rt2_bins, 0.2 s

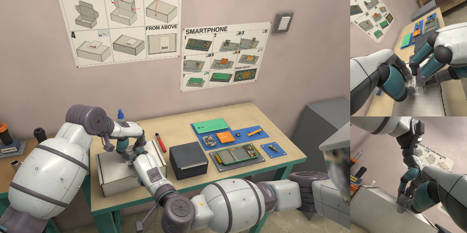R 658 169 103, 81 16 -56, 55 11 83, 1, tips 23 45 154, 30 68 155, 6 67 154. L 716 174 95, 6 -1 -100, -46 89 -3, 22, tips 22 -37 153, 30 -79 155, 6 -80 154. Base. Camera 123 215 712, 75 -25 -61, -31 -95 2

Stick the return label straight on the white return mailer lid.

0 126 128 130 128 128 128 248 128 126 128 128 130 128 128 130 128 128 128 128 128 128 128 202 126 125 127 128 130 128 128 129 128 128 128 128
